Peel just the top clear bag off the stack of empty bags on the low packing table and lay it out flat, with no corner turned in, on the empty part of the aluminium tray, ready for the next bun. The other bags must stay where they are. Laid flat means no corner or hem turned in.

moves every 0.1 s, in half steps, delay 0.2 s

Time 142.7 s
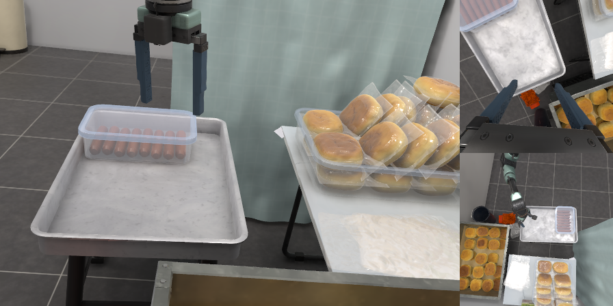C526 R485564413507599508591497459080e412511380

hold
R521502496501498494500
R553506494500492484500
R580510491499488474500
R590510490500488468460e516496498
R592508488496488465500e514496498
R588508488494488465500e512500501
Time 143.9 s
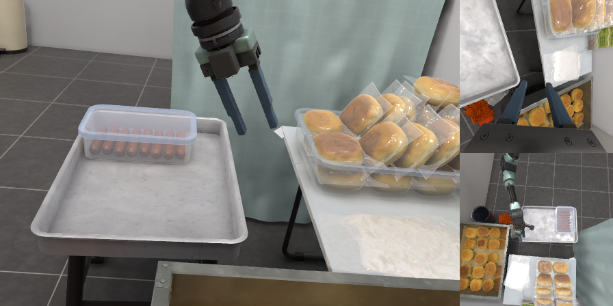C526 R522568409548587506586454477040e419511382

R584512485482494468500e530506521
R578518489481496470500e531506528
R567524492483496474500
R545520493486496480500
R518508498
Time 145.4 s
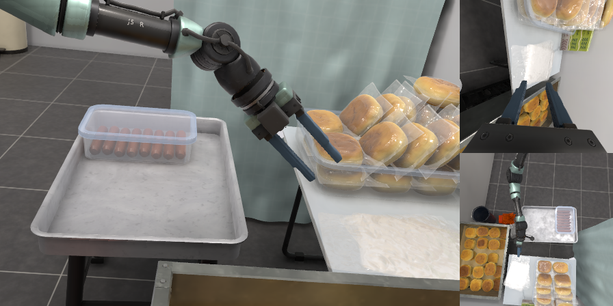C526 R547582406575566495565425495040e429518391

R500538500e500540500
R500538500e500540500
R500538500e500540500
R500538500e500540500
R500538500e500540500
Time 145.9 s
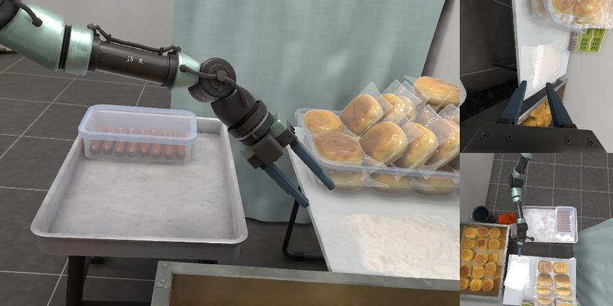C526 R547594406575566495565425495040e429529391

R500538500e500540498
R500540500e500540498
R500536500e500540498
R500526500e498536496
R500512498e498520496
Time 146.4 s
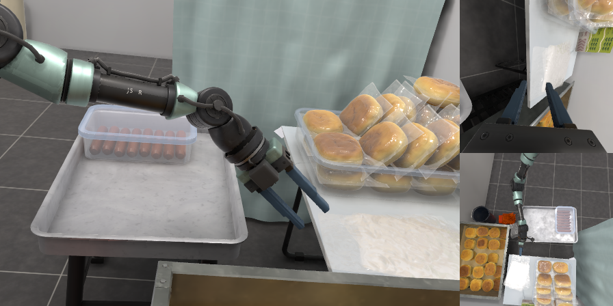C526 R547605406575566495565425495040e429540391

hold
hold
hold
hold
R524520501
R544538499
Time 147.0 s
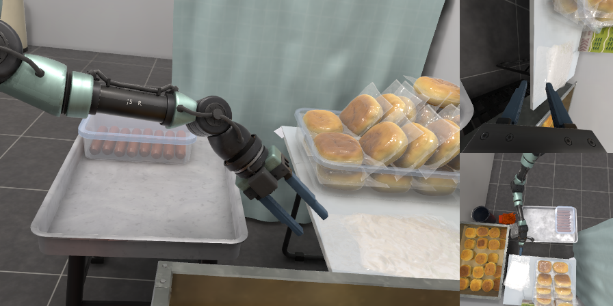C526 R548607405575566495565425495040e429545390

R542540499
R526532499
R514528500
R506522499
R502514500
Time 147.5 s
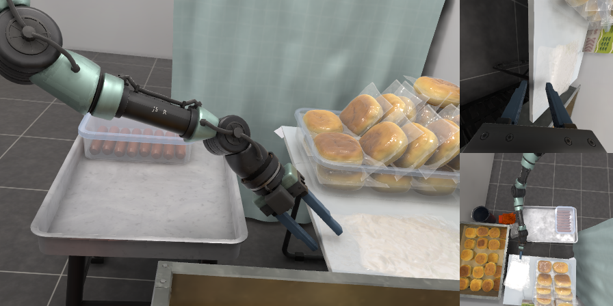C526 R556615405575566495566425495040e440542395

hold
hold
R482506500
R468506502
R463504504
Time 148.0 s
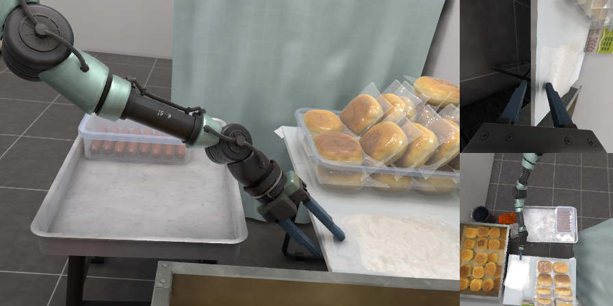C526 R557617405576565495565424495041e442541397

R465502504
R482492502
R500482500500500502480
R510478499
R510478499
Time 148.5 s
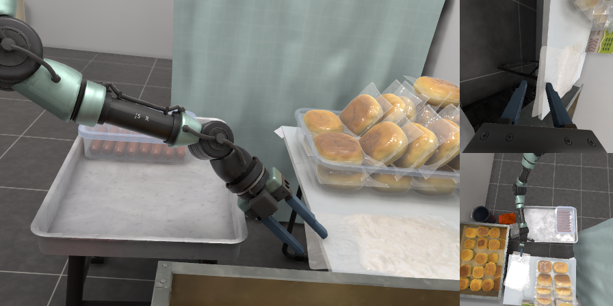C526 R550616406576565495565424495040e433545395

R506486499
hold
hold
R500500502500500500480
hold
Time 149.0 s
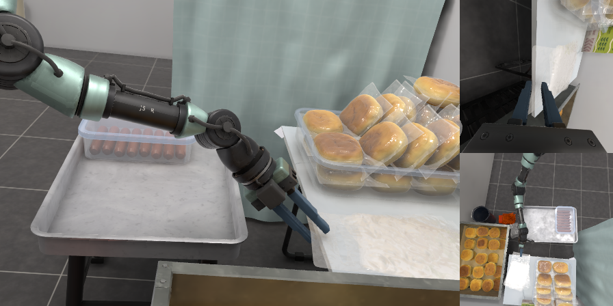C526 R551612406575566495566425495020e434544393

hold
hold
hold
hold
R500478498
R500452498
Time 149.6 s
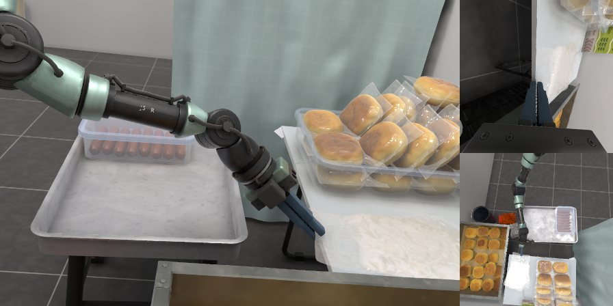C526 R551612406575566495566425495002e434544393

R500428498e489488469
R498410500
R494400501
R490394501
R486392500
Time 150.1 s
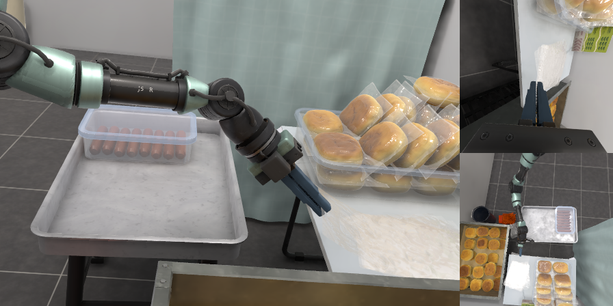C526 R551597406575566495566425495002e432542387

R480394500e496478467
R476402501e498476468
R478416502
R486450500
R496484500
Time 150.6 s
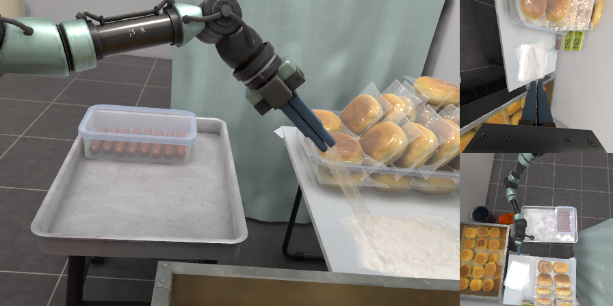C526 R546568406575566495566425496002e430537379

hold
hold
hold
hold
hold
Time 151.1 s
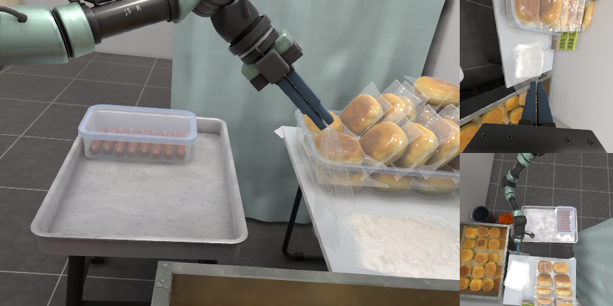C526 R544562406575566495566425495002e430536377

hold
hold
hold
R474500515500500502500
R446502530500502504500
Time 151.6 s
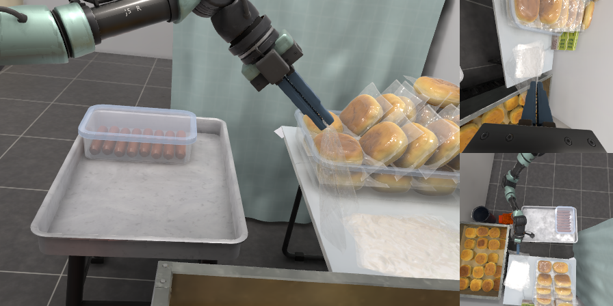C526 R544562406575566495566425495002e430536377

R425504538501504506500
R414506545501504508500e458524513
R408506548501504510500e460520514
R408508550501504510500e462520514
R412512546501504510500e464516512
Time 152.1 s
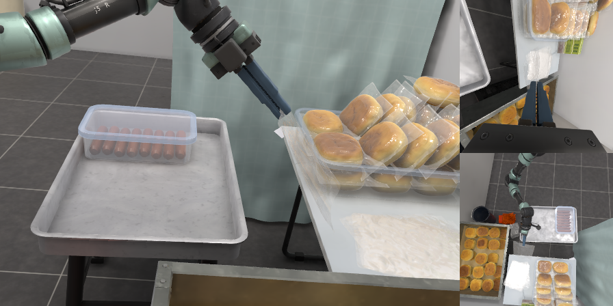C526 R527563415572569494569428494002e422541380

R421518539501504508500e467510506
R434530531501504506500e468504498
R447542520e469498490
R458552511500500504500e470492484
R461554508e470488482
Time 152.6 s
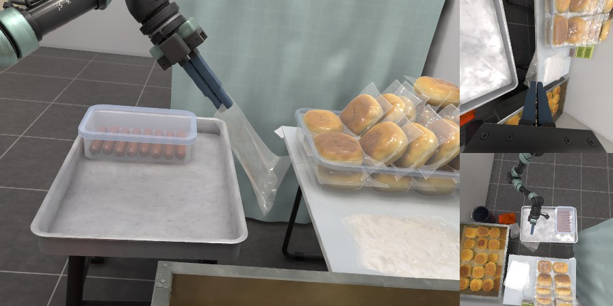C526 R506568426567574492573432491002e412545382

R455550507e466486478
R447546508e466484478
R441542507e460486483
R437540507e446492498
R439546507e434498511
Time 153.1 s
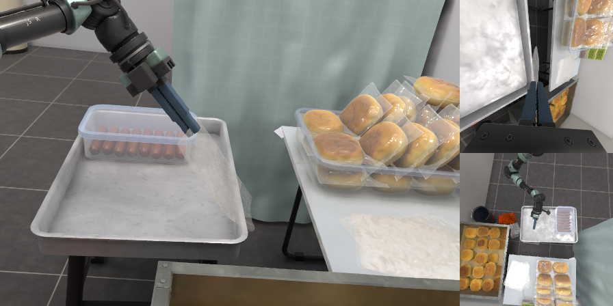C526 R493581428567574492574433491002e403541376

R441552509e434500517
R443560508e435498521
R447564508e437498525
R449566506e438498531
R451564507e442498534
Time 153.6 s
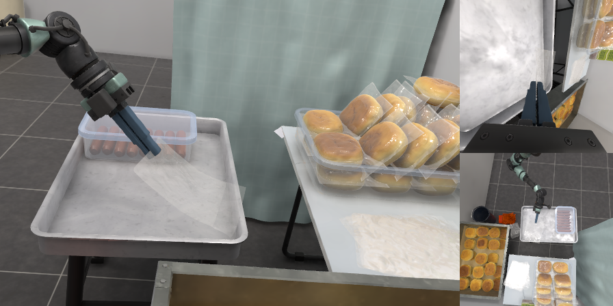C526 R476596430566574492574433491002e386540379

R457562507e447500538
R463558506e453500543
R469552505e461500540
R472546503e468500537
R471538505e468498535
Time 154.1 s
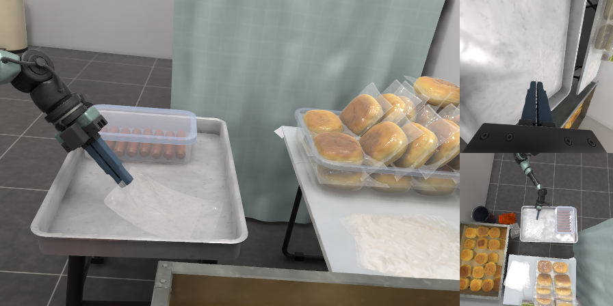C526 R465612431566574492574433491002e370540389

R469528505e466494532
R467518504e464488532
R468508502e465484528
R480502502e478490518
hold
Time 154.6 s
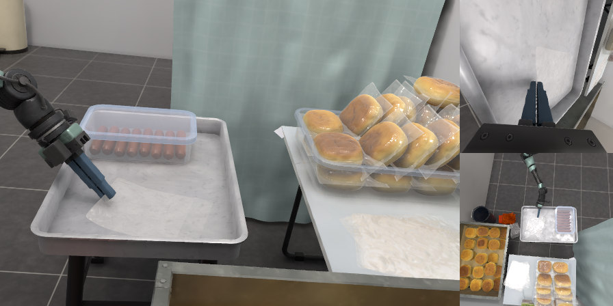C526 R456620432566574492574433491002e361538398

R500500500
hold
hold
hold
R500500500500500500512
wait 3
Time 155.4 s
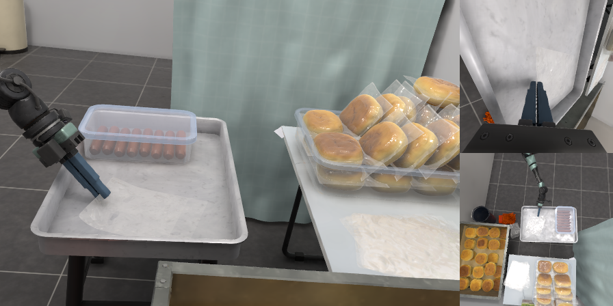C526 R455621433566574492574433491005e358537400

hold
R494496499500500502500
R482490502502500504500e478486514
R469480505501500506500e468476515
R465468506501500506500e470470501
R467452504501500506500e473468487
